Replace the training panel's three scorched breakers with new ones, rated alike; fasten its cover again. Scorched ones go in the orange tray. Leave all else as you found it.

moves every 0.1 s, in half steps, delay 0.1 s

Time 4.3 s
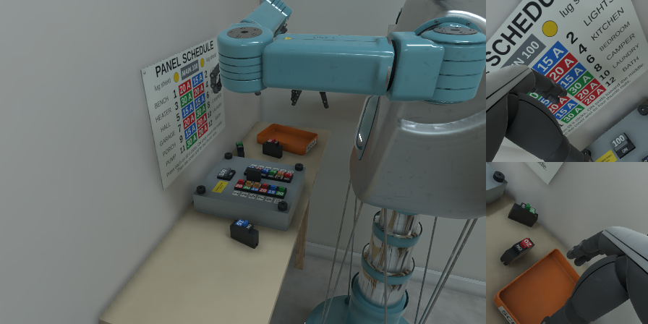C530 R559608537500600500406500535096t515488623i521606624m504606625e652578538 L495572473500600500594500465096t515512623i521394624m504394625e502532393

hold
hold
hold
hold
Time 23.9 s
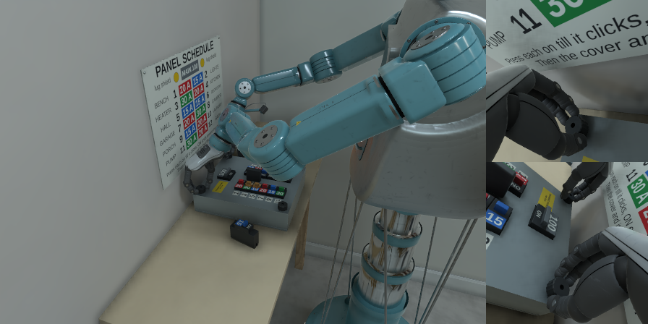C530 R485637500497600501440499420021t515528624i524564626m507563625e567572527 L467637450497600501586502550021t514473625i524437625m506437626e518577397

R500496500502480499500t500504499i499496499m500499499 L501496502500462500500t502488498i499503499m500504498
R501492502500482500500t501510498i499493499m500497498 L500492500500468500500t502484496i499505498m500507497
R501490502500488500500i499494499 L500488500501476502500t501487496i499506498
R501490502502492499500i499494499 L500488500501486502500t501486496i499508498m500509497
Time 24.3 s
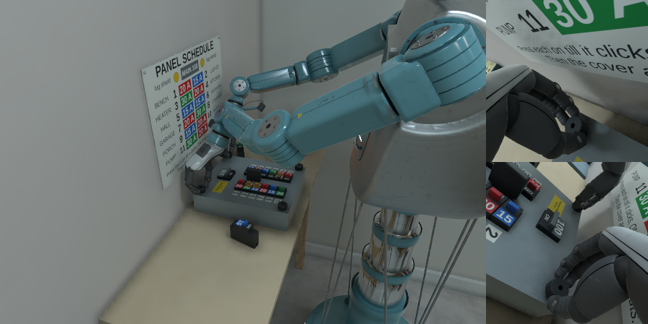C530 R485636500497600501451499413019t515528624i524563625m507562625e564571525 L467636450497600501571501570019t515470624i524437625m506437626e520575405

Rt501509498m499496498 L500488500
R502498499500500500500i499493498
Rt501509498
Rt501510498m500497499
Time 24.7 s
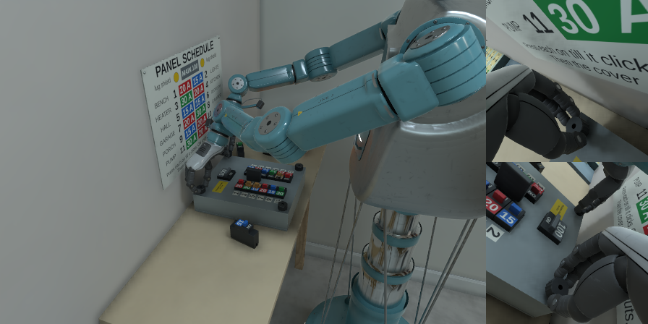C530 R484635500497600501453500412019t515529624i524563626m506561624e563570525 L467636450497600501568501573018t515471624i524437625m507438626e521574405

Ri499493498 L500490500500500500500
hold
R503498501i499492498
Rt502511497
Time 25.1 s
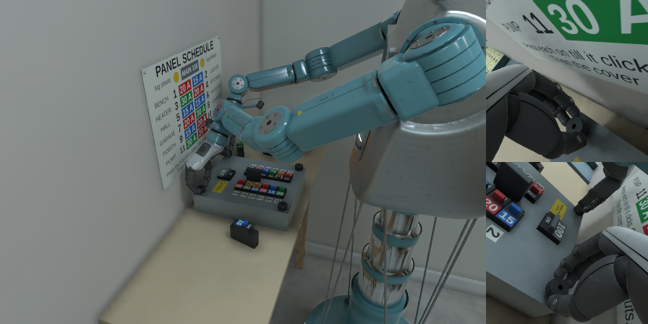C530 R484635500497600501453500412018t515529624i524563626m506562624e563570525 L467636450497600501568501573018t515471625i524438625m507438626e521574405

hold
Rm500496499
Ri498491497
Rt502511497 Lt501488497i499505498m499506497
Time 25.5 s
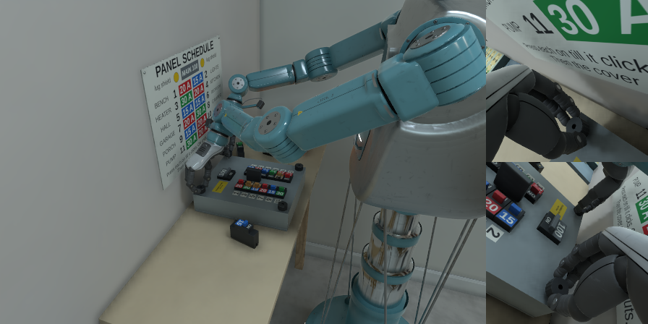C530 R485635500497600501453499412018t515529624i525563626m506562625e563570525 L467636450497600501568501573018t515471625i524438625m507438626e521574405

Rt502512497 Lt500496499i500502499m500502499
Lt500501500i500499500m500499500
Ri498490497 Lt500501500i500498500m500498500
Lt500502500i500497501m500498500
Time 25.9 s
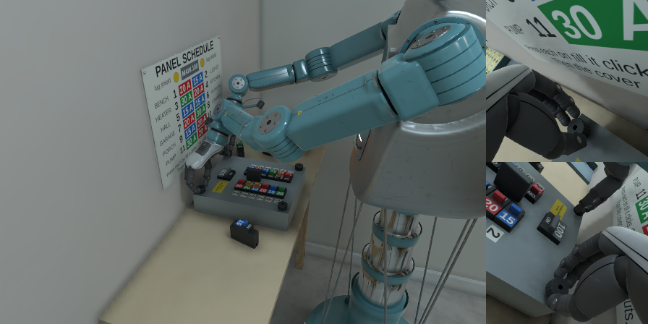C530 R485635500497600501453499412018t515529624i524563626m506562625e563570525 L466634450496600501568502573019t515472625i524438625m507437626e520574405

Lt500505500i500494500m500494500
R500500500 Li500494500m500493500
Lt501503500
Lm500498499
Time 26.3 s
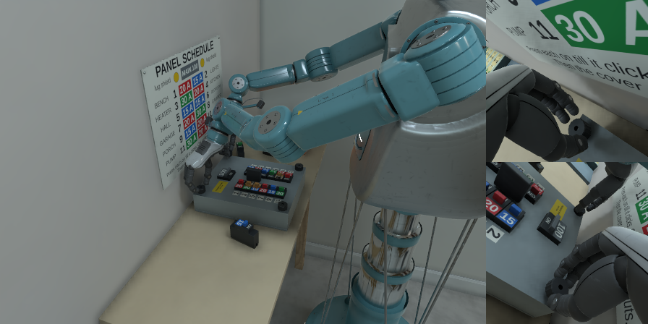C530 R485635500497600501453499412018t515529624i524563626m506561625e563570525 L467635450497600501568501573030t514476625i524431625m506431626e520574405

hold
hold
L500500500500506500500
L500502500500514500500
L500504500498524501500
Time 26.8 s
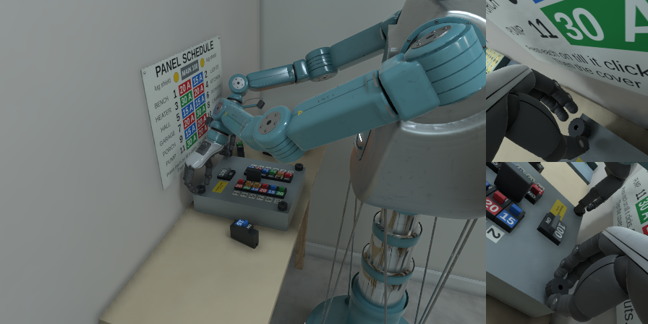C530 R485635500497600501453499412018t515529624i524563626m506561625e563570525 L467635450497600501570501571032t515477625i524430625m506430625e520575403

L500506500498530501500
L500506500500534500500e488506462
L500506500500534500500
L500504500498534501500
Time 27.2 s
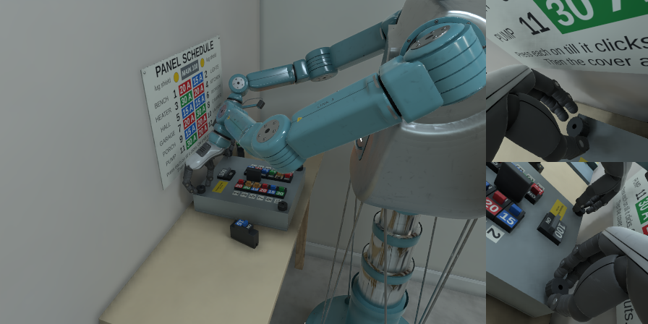C530 R485634500497600501453499412018t515529624i524563626m506561625e563570525 L467636450497600501584502554032t515477625i524430625m506430625e518576396

L500504500498532501500
L500504500500524500500
L500502500500516500500
L500502500500508500500
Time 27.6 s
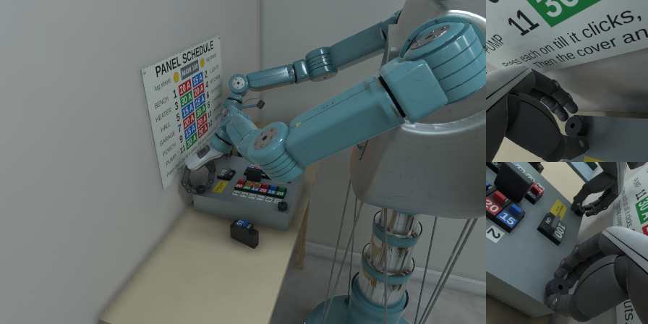C530 R485635500497600501453499412018t515529624i524563626m506561625e563570525 L467637450496600501594503535032t515477625i524430625m506430625e517577390

hold
L500500500
hold
Rm500497499
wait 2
L501500502
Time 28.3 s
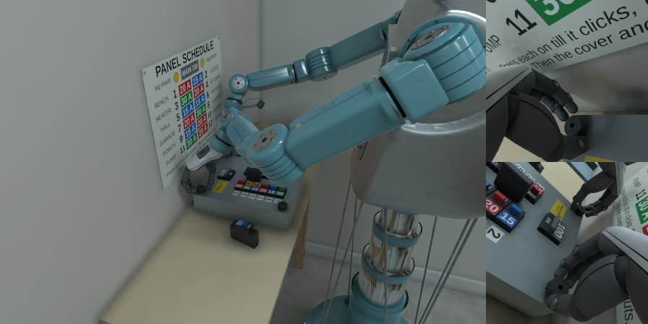C530 R485635500497600501453500412018t515529624i524563626m506562625e563570525 L467637450496600501594503533032t515477625i524430625m506430625e517577390

hold
hold
hold
L510498503
L518496502
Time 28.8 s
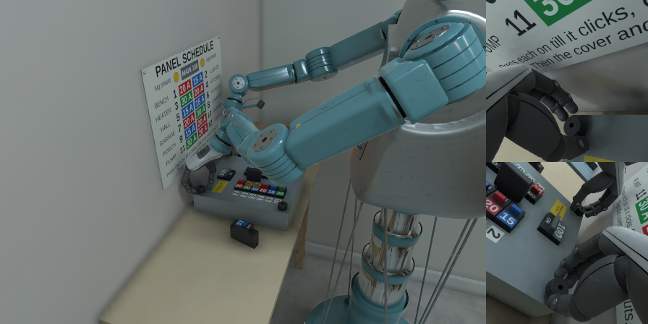C530 R485635500497600501453500412018t515529624i524563626m506562625e563570525 L467637451496600501594503533032t515477625i524430625m506430625e517577390

L520496484500502500500
Ri498489496m500498499 L520498467m500501500
L530498472
L540498492i498505499e500506483
